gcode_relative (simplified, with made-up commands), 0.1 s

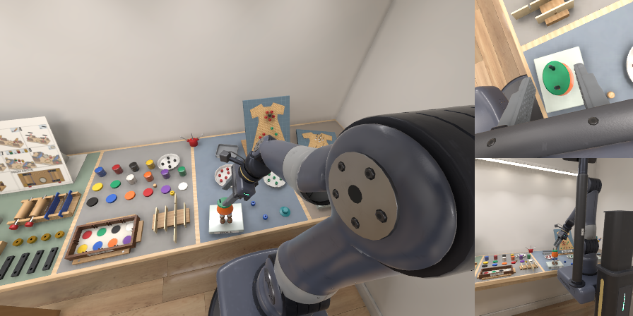R 327 107 181, 7 53 -85, 99 -14 0, 50. Base. Camera 17 137 700, 66 -14 -74, -21 -98 0

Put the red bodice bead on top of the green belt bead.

G91 G1 X22.5 Y5.6 Z4.8 A0.3 B-0.1 C0.0 S51.7
